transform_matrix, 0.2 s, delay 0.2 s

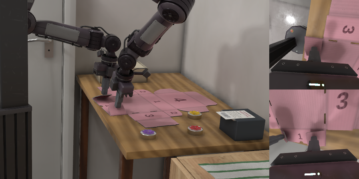R 319 -8 34, 5 32 -95, -16 -93 -33, 0. L 347 145 38, -11 3 -99, 98 -16 -11, 0. Base. Camera -569 -1399 581, 55 79 -28, 83 -55 6
right matrix: 0.986 -0.160 0.046 0.319 -0.166 -0.932 0.323 -0.008 -0.008 -0.326 -0.945 0.034; gripper: 0.000
left matrix: 0.166 0.980 -0.107 0.347 0.986 -0.164 0.026 0.145 0.008 -0.110 -0.994 0.038; gripper: 0.000
base: 0.000 0.000 0.000

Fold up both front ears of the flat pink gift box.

right matrix: 0.986 -0.159 0.048 0.320 -0.166 -0.931 0.324 -0.004 -0.007 -0.328 -0.945 0.015
left matrix: 0.166 0.980 -0.106 0.346 0.986 -0.164 0.023 0.140 0.005 -0.108 -0.994 0.019
